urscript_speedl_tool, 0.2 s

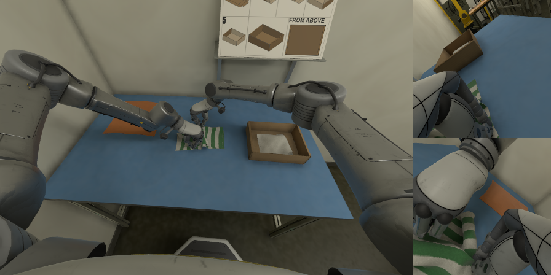R -39 565 559, -2 100 0, -100 -2 8, 0, tips 16 37 134, 21 50 134, 5 48 134, -11 52 131. L -52 597 443, 6 100 0, -100 6 -1, 0, tips 16 -34 133, 20 -42 131, 7 -48 68, -11 -47 60. Base. Head 5 50. Camera 1413, 0 77 64, 100 0 0

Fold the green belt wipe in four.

speedl(in_tool([0.000, 0.000, 0.000, 0.00, 0.00, 0.00]), a=5) # right
rq_move(255) # right
set_thumb([0.000, 0.000, 0.000]) # right
set_index([0.000, 0.000, 0.000]) # right
set_middle([0.000, 0.000, 0.000]) # right
set_ring([0.000, 0.000, 0.000]) # right
speedl(in_tool([-0.001, 0.029, -0.002, 0.00, 0.00, 0.02]), a=5) # left
rq_move(255) # left
set_thumb([0.000, 0.000, 0.000]) # left
set_index([0.000, 0.000, 0.000]) # left
set_middle([0.000, 0.000, 0.000]) # left
set_ring([0.000, 0.000, 0.000]) # left
set_base([0.000, 0.000, 0.00])
set_head([0.00, 0.00])
